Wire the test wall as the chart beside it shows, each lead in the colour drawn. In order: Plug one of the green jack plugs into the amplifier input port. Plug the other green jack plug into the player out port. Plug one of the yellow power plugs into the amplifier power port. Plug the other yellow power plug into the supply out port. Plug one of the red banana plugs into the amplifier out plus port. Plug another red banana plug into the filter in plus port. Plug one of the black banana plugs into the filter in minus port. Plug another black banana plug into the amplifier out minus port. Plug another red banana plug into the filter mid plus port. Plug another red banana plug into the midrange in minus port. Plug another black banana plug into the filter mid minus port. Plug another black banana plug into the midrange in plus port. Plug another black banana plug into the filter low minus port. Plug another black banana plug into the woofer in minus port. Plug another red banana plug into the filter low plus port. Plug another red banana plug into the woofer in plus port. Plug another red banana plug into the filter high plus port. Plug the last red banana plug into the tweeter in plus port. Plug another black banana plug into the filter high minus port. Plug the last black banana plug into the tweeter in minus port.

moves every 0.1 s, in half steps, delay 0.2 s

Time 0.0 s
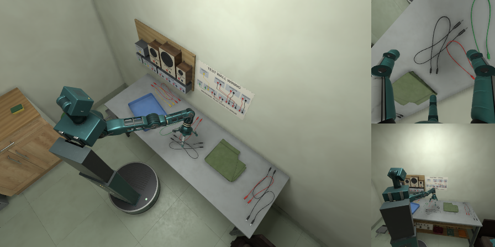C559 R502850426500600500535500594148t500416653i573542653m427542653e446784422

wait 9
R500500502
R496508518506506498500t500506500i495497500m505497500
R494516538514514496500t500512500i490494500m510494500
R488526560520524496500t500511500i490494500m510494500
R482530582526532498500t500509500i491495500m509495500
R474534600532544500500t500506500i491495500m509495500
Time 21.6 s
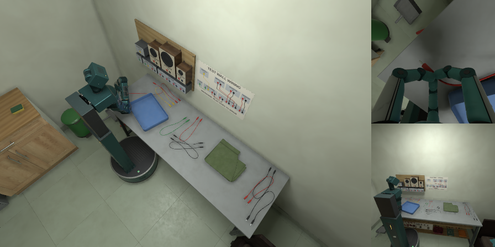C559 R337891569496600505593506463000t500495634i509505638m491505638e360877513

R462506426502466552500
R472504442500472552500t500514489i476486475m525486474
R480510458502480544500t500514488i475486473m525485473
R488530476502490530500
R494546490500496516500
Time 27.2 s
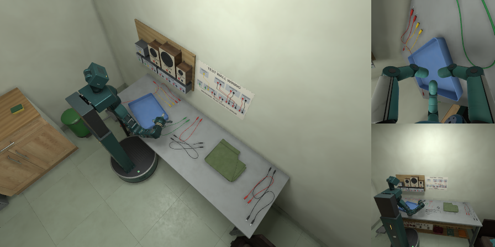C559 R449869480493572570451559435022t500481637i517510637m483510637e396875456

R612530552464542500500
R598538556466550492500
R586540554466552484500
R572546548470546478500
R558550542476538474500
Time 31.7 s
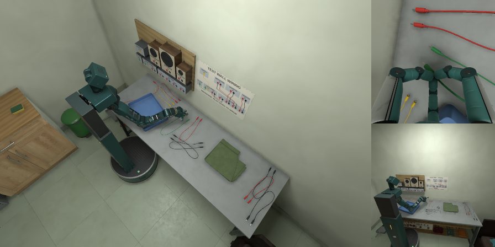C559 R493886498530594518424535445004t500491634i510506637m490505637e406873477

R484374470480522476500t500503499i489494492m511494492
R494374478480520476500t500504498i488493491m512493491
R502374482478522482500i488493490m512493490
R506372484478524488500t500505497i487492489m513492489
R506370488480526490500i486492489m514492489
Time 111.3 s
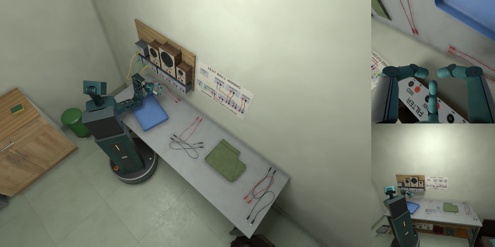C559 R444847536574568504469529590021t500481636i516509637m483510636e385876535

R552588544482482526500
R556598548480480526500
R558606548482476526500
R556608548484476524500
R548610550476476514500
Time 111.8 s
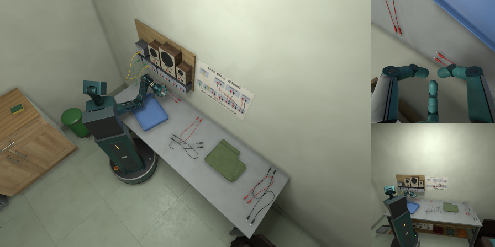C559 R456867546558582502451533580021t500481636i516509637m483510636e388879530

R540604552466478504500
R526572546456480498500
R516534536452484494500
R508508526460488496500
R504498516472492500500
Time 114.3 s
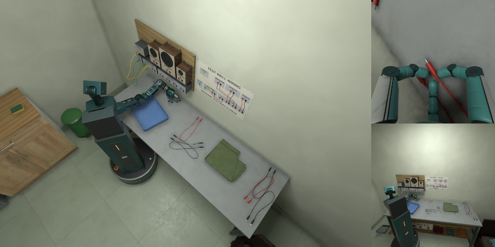C559 R476905558545584471429554546021t500481636i516509637m483510636e393868534

Rt500505500i495497500m504498500
R498504500m504498500
Rt500504500i495497500m504498500
R500504500t500504500i495497500m504498500
Rt500504500i495497500m504498500
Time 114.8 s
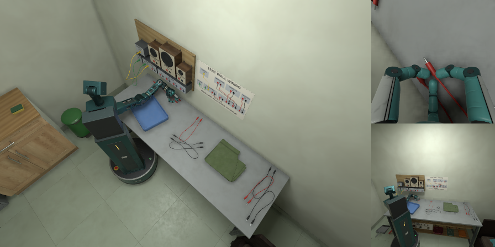C559 R476905558545584471429554546013t500485636i512507637m486508636e393869533

Rt500499500i499499499m501500500
Rt500503498i494496495m505497496
Rt500503498m506497496
hold
Rt500503499i493496496m506497496
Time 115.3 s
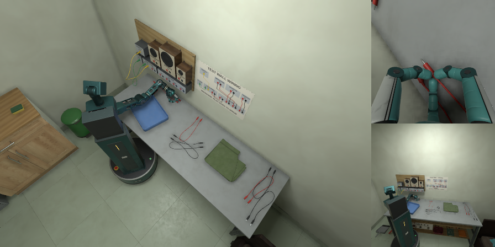C559 R476905558545584471429554546007t500488636i509505637m489506637e393868534

Rt500503499i493496495m507496495
R500502500t500503499i492495495
R500486500t500503499i492495493m508495494
R500466498t500503499i491495493m508495494
R496442492494502498500i490494493m509495494
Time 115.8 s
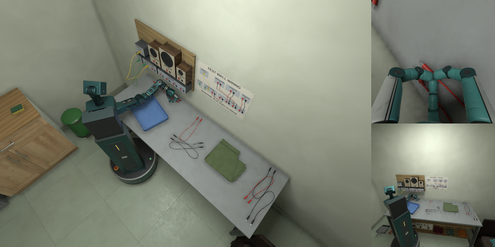C559 R476905558545584471429554546003t500492634i508505637m490506636e393868534

R490434482486506496500t500503499i489494492m510494493
R474448462466516490500t500504498i489493491m511494492
R458468442448524484500i488493490m512493491
R446474434440528480500t500505497i487492489
R442470432440528482500i486492489m513493490
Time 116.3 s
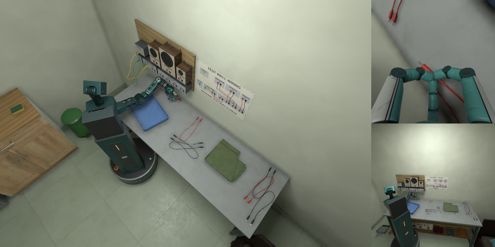C559 R473893553546579459434561543001t500493634i508505637m490506637e392867535

R440466430450530492500t500506496i485492488m513492489
R440462426464534506500i485491487m514492488
R442462422482536518500t500507495i484491486m515491487
R444462418496536526500i483490486
R446458418506534530500t500508495i483490485m516491486
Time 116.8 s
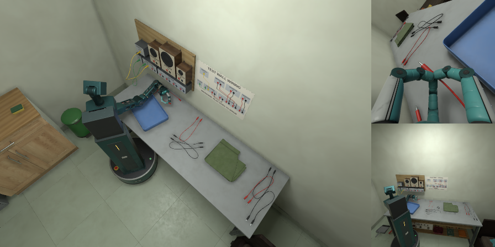C559 R458883534535546419449582524001t500494634i508505637m491505637e387875534

R448454418514530530500t500508494i482490484m517490485
R448450420522524520500t500509494i481489483
R448444424524520508500i481489482m518490483
R448434430526518492500t500510493i480488482m519489483
R450426438526518476500i479488481m519489482
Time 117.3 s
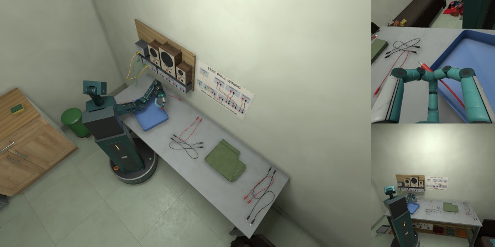C559 R443872513501557418440566545001t500494634i508505638m491505637e390881526

R456414450528512460500t500511492i479488480m520489481
R466404464528504448500t500511491i478487479m521488480
R480398482526492446500t500512491i477487478m521488479
R494394496524480448500t500512490i477487477
R504394504522472450500t500513490i476486476m522487478
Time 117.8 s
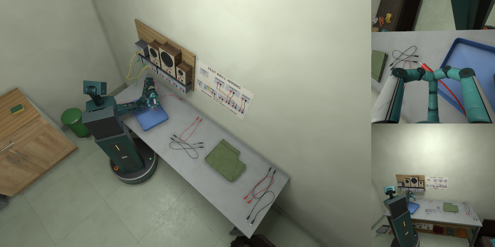C559 R431852499511576436463563568000t500494634i508505638m491505638e394877526

R510396508522470452500m523487477
R514398510524470456500t500513489i475486475m523487476
R514398510524470458500t500514488i475485473m524486475
R514398508522468460500t500513490i476486476m523487477
R514398508522468460500t500511492i478487480m520488481
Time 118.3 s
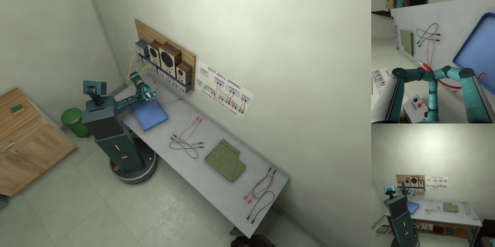C559 R434824500557573462474560575000t500495634i508505638m491505638e396859536

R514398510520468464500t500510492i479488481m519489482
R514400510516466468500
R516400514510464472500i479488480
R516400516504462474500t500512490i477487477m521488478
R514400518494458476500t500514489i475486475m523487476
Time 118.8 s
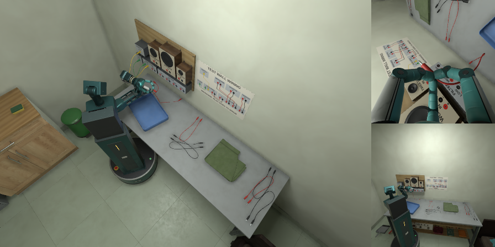C559 R438797504585553496470555578000t500495635i508505639m491505638e401837537

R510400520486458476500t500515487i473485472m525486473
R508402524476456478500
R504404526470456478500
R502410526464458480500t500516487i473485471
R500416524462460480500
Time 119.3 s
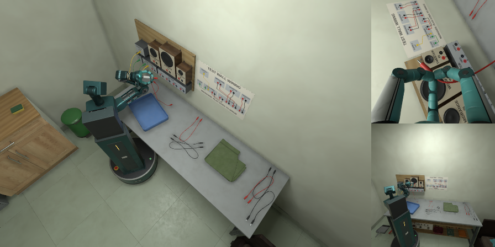C559 R442770510590535526456568559000t500495635i508505639m492505638e410818526

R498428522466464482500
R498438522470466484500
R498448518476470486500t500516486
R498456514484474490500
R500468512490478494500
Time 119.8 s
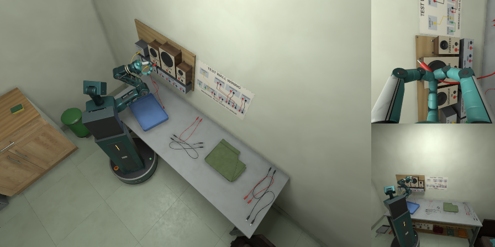C559 R441748517583533544456588518000t500495635i508505639m492505638e415803507

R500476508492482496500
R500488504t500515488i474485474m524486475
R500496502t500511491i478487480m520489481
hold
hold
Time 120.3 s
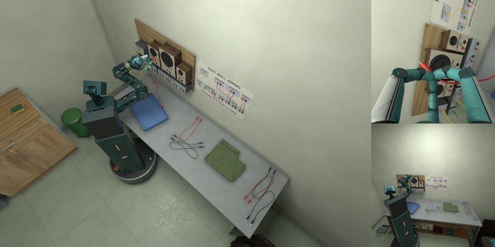C559 R441740520577533555459591501000t500495635i508505639m492505638e417797496

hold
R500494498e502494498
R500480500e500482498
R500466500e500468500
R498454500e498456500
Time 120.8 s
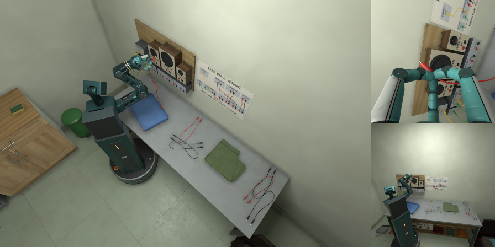C559 R441740520577533555459591502000t500495635i508505639m492505638e417796496

R498446500e498448498
R500450500e498452498
R500456500e500456498
R500460500e500460500
R500460500e500460500
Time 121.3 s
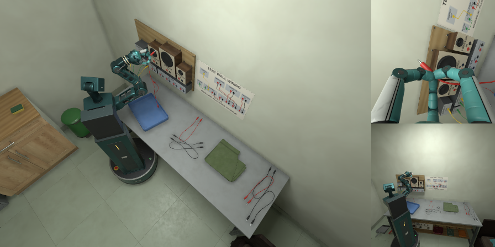C559 R441728520577533555459591502000t500495635i508505639m492505638e416785496

R498460500e500460500
R498460500e502460500
R500456500e500456500
R500456500e500458498
R500460500e500460498
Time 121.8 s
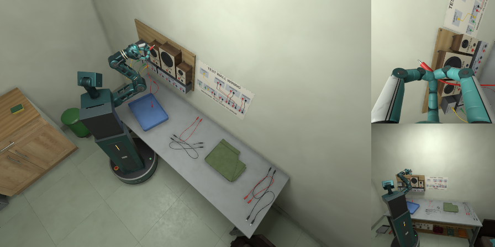C559 R441717520577533555459591502000t500495635i508505639m492505638e416774496

R500468500e504468500
R500482500e506480500
hold
hold
hold
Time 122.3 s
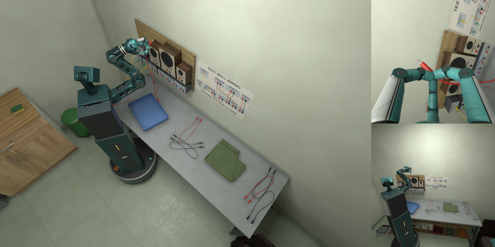C559 R441708520577533555459591502000t500495635i508505639m492505638e417765496

R498498500
hold
hold
hold
hold
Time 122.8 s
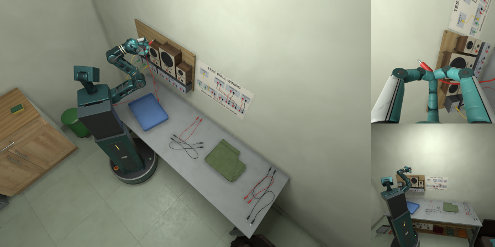C559 R441708520577533555459591502000t500495635i508505639m492505638e417765496

hold
hold
hold
hold
hold
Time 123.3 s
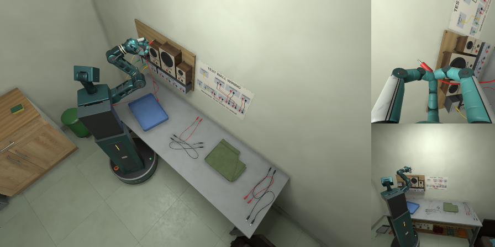C559 R441708520577533555459591502000t500495635i508505639m492505638e417765496

hold
hold
hold
hold
hold
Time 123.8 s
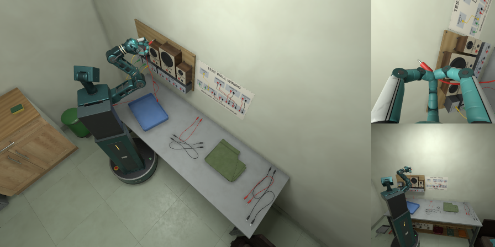C559 R441708520577533555459591502000t500495635i508505639m492505638e417765496

hold
hold
hold
hold
hold
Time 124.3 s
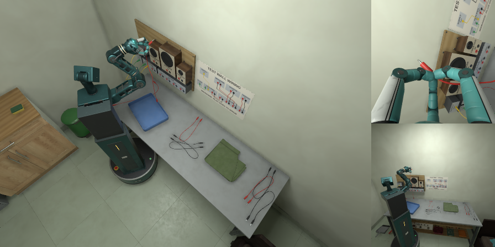C559 R441708520577533555459591502000t500495635i508505639m492505638e417765496

hold
hold
hold
hold
hold
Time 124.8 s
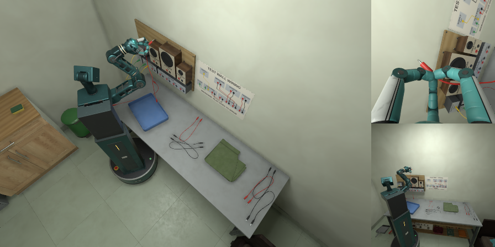C559 R441708520577533555459591502000t500495635i508505639m492505638e417765496

hold
hold
hold
hold
hold
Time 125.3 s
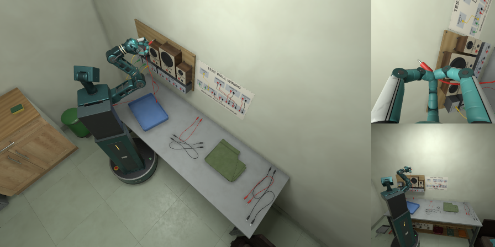C559 R441708520577533555459591502000t500495635i508505639m492505638e417765496

hold
R496512498500496502500
R490526494498492504500
R486538492496488506500
R482546490494484508500
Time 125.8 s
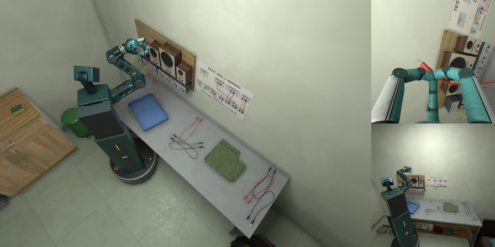C559 R440709520576534556459591501000t500495635i508505639m492505638e417765495

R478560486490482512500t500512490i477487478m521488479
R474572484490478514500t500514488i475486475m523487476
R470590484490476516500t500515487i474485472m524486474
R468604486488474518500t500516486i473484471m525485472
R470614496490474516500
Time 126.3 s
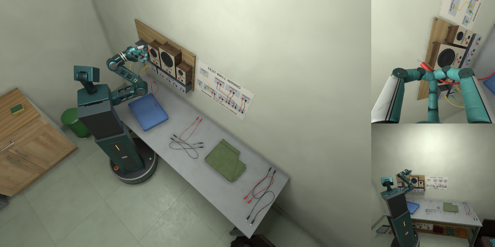C559 R435724517564543563452587489000t500495635i508505639m492505638e422772481

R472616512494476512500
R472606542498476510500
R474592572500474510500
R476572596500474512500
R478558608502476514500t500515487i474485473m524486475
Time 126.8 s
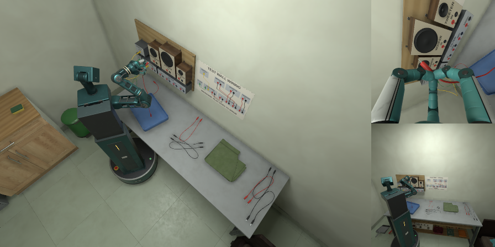C559 R427753519544553572447580473000t500495635i508504639m492505638e427792472

R476556610500480514500t500512490i478487479m520489480
R476564604498484512500t500512491i478488480m519489481
R474574592496486512500
R472586582494488512500
R472596570490492510500
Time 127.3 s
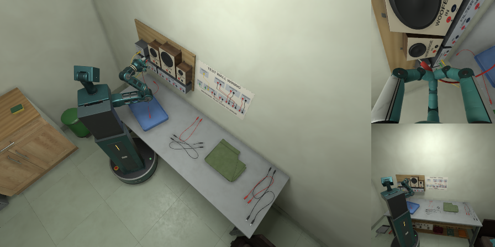C559 R420771547523557579445574462000t500495635i508504639m492505638e422811502

R472602560488494510500m520489481
R476606556486496510500
R480610554484500510500
R480610554484506508500
R476608552486510506500t500513489i477487478m521488479
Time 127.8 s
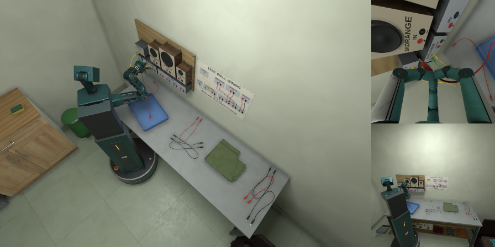C559 R412797565510565575441564452000t500495636i508504639m492505639e406835520

R472610548484516502500t500514488i475486475m523487476
R470608540482518496500t500516486i474485472m524486473
R476588532486518486500t500517485i473484470m525485472
R486560526492518480500t500515486i474485472m524486474
R506530526498512486500t500512490i478487479m520488480
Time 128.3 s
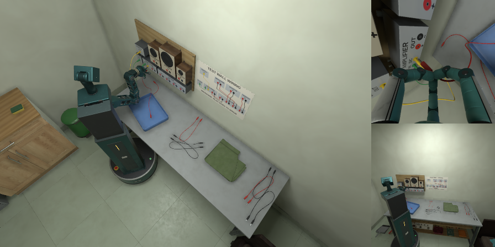C559 R406826578515576563433555449000t500495636i508504639m492505639e380857526

R522508528
R522498518
R510498508
hold
hold
